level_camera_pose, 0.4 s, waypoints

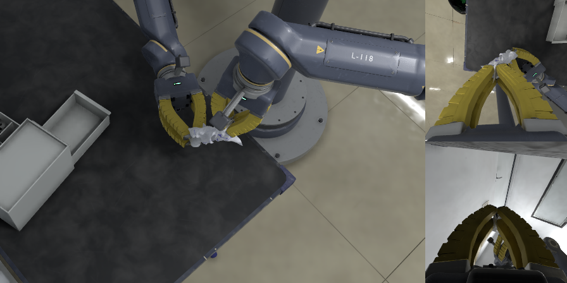R 83 1004 507, 27 -11 -96, 96 0 28, 0. L 141 887 486, -11 99 -3, -88 -8 47, 0. Camera 1115, 11 89 45, 99 -12 0
R521751377527489404596500528000 L535722372489599497412492547000

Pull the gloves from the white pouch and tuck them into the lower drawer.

R519752379527490404596500527000 L536721371489599497412492546000
